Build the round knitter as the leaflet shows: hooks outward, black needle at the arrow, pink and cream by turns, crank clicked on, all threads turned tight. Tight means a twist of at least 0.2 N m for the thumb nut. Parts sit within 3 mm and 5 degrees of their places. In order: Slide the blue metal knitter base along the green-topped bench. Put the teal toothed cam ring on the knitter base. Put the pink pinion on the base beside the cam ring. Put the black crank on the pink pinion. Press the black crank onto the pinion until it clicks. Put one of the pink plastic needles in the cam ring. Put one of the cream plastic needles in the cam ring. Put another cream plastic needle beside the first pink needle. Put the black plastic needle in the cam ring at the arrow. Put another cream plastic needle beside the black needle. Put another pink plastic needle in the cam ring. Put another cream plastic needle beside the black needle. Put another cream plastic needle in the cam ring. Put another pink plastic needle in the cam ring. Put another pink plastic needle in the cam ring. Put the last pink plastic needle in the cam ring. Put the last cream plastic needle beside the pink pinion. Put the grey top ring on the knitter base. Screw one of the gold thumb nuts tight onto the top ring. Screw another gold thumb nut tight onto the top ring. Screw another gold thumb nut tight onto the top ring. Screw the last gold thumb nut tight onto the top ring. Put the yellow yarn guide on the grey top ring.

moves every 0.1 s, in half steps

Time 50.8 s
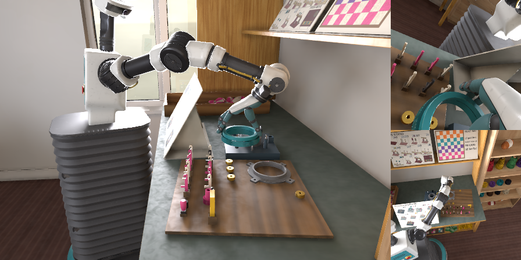C521 R537588475499600500409500541096t502480618i522618619m503611621r485608619l471617593e487520473

R516498577502572499500
R519498578502572499500
R521498579502572499500
R524498580502572499500
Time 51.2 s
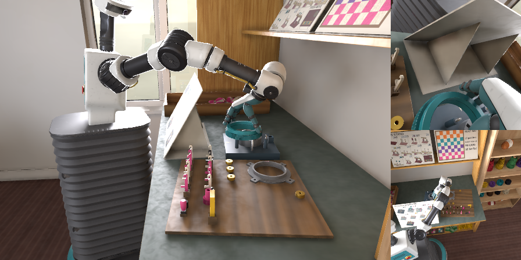C521 R541588490499600500437500578096t502480618i522618619m503611621r485608619l471617593e485518472

R526496579502572499500
R526496579502574499500
R527498580502574499500
R523500578502572499500
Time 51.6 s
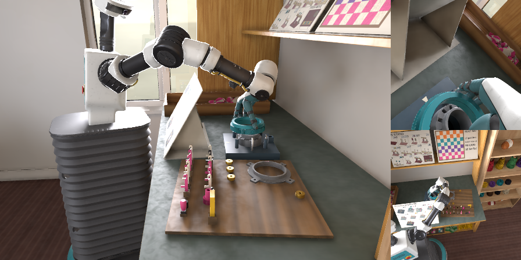C521 R546588504499600500480500598096t502480618i522618619m503611621r485608619l471617593e482515469

R518508572501564497500
R512516559501550497500
R505516538502530499500
R502506517502514499500
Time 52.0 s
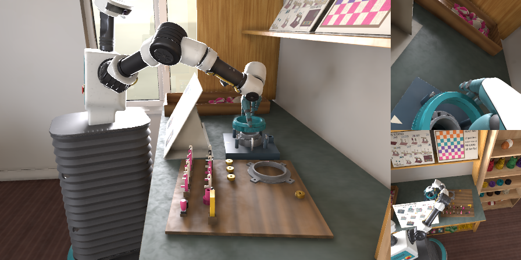C521 R549591516499600500513500599096t502480618i522618619m503611621r485608619l471617593e480514469

hold
R497496499
hold
hold
